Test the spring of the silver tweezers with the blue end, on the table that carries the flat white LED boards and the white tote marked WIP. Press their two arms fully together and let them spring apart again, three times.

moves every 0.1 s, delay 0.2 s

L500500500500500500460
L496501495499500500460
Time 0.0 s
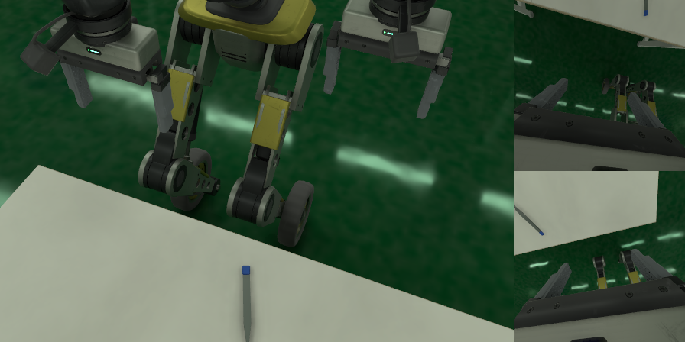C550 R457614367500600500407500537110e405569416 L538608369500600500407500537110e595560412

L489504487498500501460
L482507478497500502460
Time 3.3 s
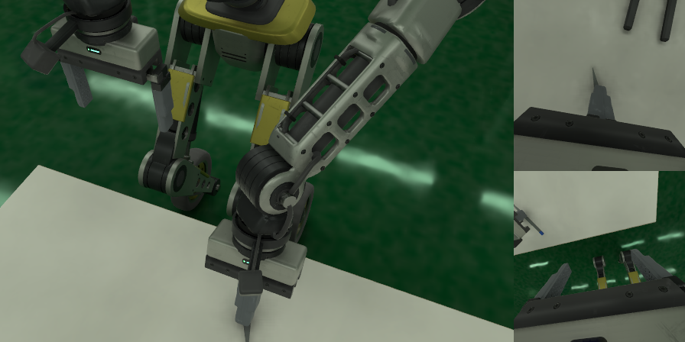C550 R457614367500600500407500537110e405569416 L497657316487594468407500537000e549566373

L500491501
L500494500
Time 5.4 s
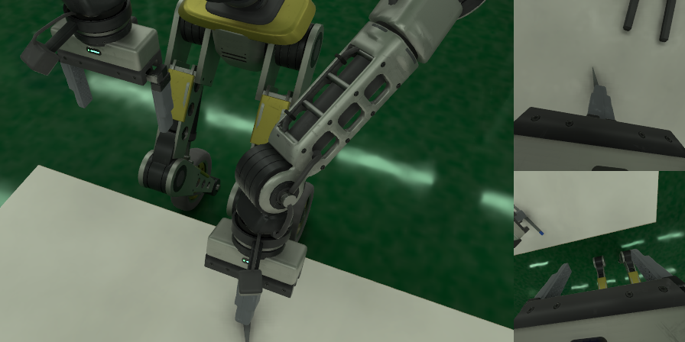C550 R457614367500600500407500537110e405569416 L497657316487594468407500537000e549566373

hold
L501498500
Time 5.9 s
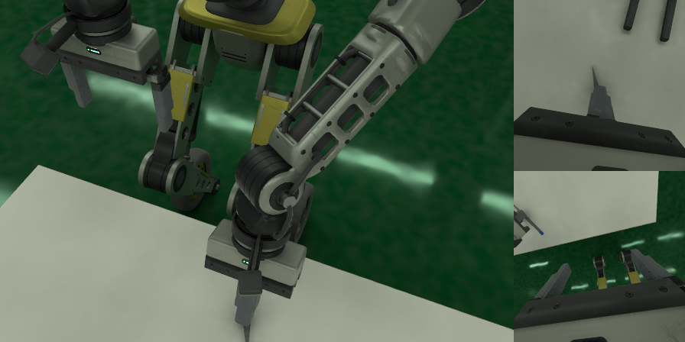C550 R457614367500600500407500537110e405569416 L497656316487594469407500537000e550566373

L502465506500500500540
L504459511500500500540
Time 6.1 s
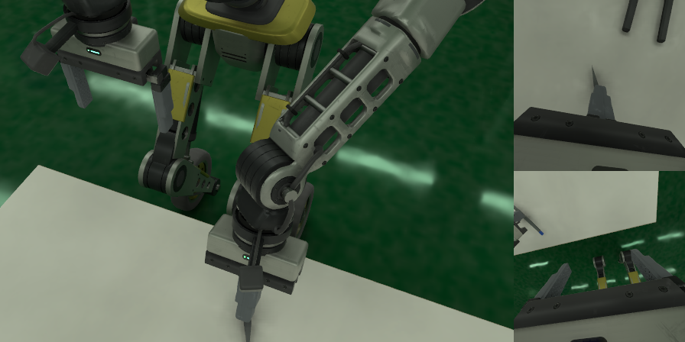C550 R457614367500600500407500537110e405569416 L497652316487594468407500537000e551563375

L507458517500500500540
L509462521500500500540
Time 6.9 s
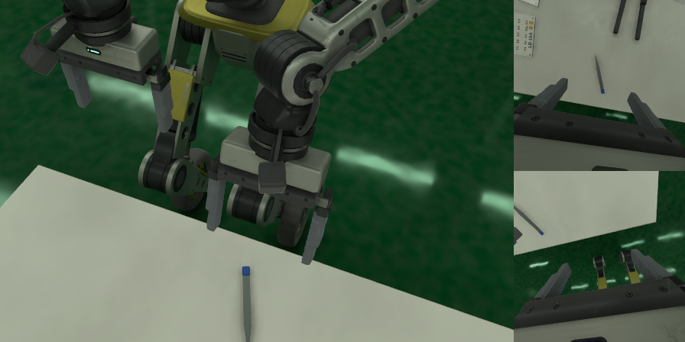C550 R457614367500600500407500537110e405569416 L501628328487594468407500537110e563552385

hold
hold
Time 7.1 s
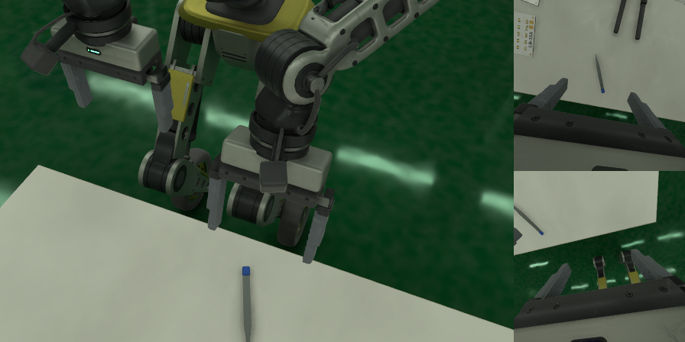C550 R457614367500600500407500537110e405569416 L501628328487594469407500537110e563552385

hold
hold
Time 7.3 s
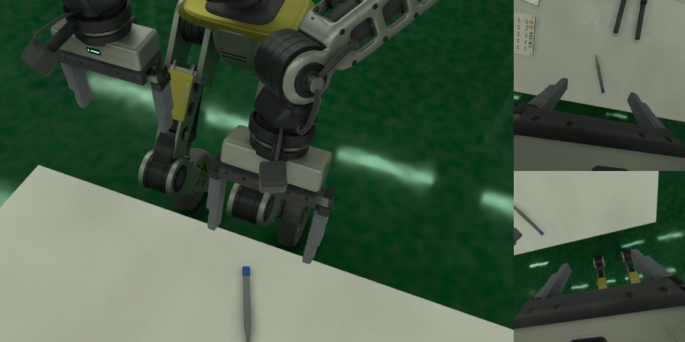C550 R457614367500600500407500537110e405569416 L501628328487594469407500537110e563552385

hold
hold
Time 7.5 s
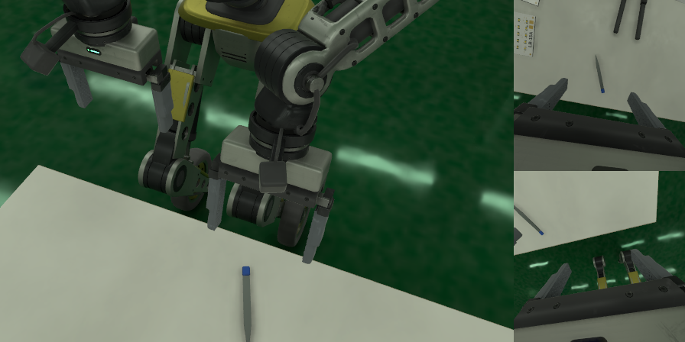C550 R457614367500600500407500537110e405569416 L501628327487594469407500537110e563552385

hold
hold
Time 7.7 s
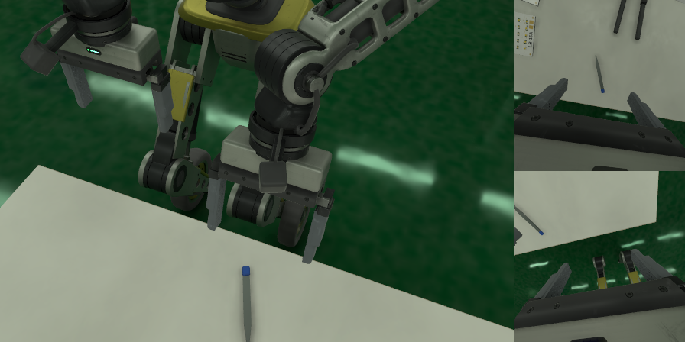C550 R457614367500600500407500537110e405569416 L501628327487594469407500537110e563552385

done
